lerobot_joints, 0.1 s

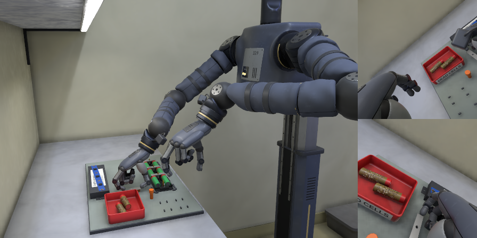R joints 51 11 -79 78 18 -64 79, 575 39 21, 0 17 -98, 100 -2 0, 29, tips 16 16 107, 16 77 108, 7 43 74, -10 40 66, -21 39 60. L joints 54 66 -72 130 34 -70 69, 462 224 154, 1 0 -100, -100 1 0, 72, tips 15 -4 124, 23 -90 125, 6 -90 125, -10 -40 66, -21 -39 59. Torso joints 793. Base. Camera 716 955 477, -30 -92 -23, -95 31 -1
{"right_j1.pos": 50.8, "right_j2.pos": 10.8, "right_j3.pos": -78.8, "right_j4.pos": 78.1, "right_j5.pos": 18.2, "right_j6.pos": -64.3, "right_j7.pos": 78.7, "right_grip.pos": 30, "right_thumb_x.pos": 16.1, "right_thumb_y.pos": 16.1, "right_thumb_z.pos": 107.1, "right_index_x.pos": 16.1, "right_index_y.pos": 77.3, "right_index_z.pos": 107.6, "right_middle_x.pos": 6.6, "right_middle_y.pos": 43.2, "right_middle_z.pos": 73.8, "right_ring_x.pos": -9.6, "right_ring_y.pos": 40.5, "right_ring_z.pos": 65.9, "right_little_x.pos": -20.9, "right_little_y.pos": 39.3, "right_little_z.pos": 59.6, "left_j1.pos": 53.5, "left_j2.pos": 66.0, "left_j3.pos": -72.4, "left_j4.pos": 129.8, "left_j5.pos": 34.5, "left_j6.pos": -70.4, "left_j7.pos": 69.0, "left_grip.pos": 74, "left_thumb_x.pos": 15.1, "left_thumb_y.pos": -3.7, "left_thumb_z.pos": 124.3, "left_index_x.pos": 23.4, "left_index_y.pos": -90.1, "left_index_z.pos": 125.3, "left_middle_x.pos": 6.2, "left_middle_y.pos": -90.4, "left_middle_z.pos": 125.2, "left_ring_x.pos": -9.8, "left_ring_y.pos": -40.5, "left_ring_z.pos": 65.6, "left_little_x.pos": -21.2, "left_little_y.pos": -38.8, "left_little_z.pos": 59.3, "t1.pos": 793.4, "forward.pos": 0.0, "left.pos": 0.0, "turn_left.pos": 0.0}

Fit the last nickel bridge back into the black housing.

{"right_j1.pos": 50.8, "right_j2.pos": 10.7, "right_j3.pos": -78.8, "right_j4.pos": 78.1, "right_j5.pos": 18.2, "right_j6.pos": -64.3, "right_j7.pos": 78.7, "right_grip.pos": 24, "right_thumb_x.pos": 16.1, "right_thumb_y.pos": 21.1, "right_thumb_z.pos": 106.0, "right_index_x.pos": 16.1, "right_index_y.pos": 72.3, "right_index_z.pos": 107.6, "right_middle_x.pos": 6.6, "right_middle_y.pos": 43.8, "right_middle_z.pos": 73.2, "right_ring_x.pos": -9.6, "right_ring_y.pos": 40.5, "right_ring_z.pos": 65.9, "right_little_x.pos": -20.8, "right_little_y.pos": 38.9, "right_little_z.pos": 59.2, "left_j1.pos": 53.5, "left_j2.pos": 66.0, "left_j3.pos": -72.4, "left_j4.pos": 129.8, "left_j5.pos": 34.5, "left_j6.pos": -70.4, "left_j7.pos": 69.0, "left_grip.pos": 74, "left_thumb_x.pos": 15.0, "left_thumb_y.pos": -3.7, "left_thumb_z.pos": 124.2, "left_index_x.pos": 23.4, "left_index_y.pos": -90.7, "left_index_z.pos": 125.1, "left_middle_x.pos": 6.3, "left_middle_y.pos": -90.2, "left_middle_z.pos": 125.2, "left_ring_x.pos": -9.8, "left_ring_y.pos": -40.5, "left_ring_z.pos": 65.8, "left_little_x.pos": -20.9, "left_little_y.pos": -38.9, "left_little_z.pos": 59.3, "t1.pos": 793.5, "forward.pos": 0.0, "left.pos": 0.0, "turn_left.pos": 0.0}
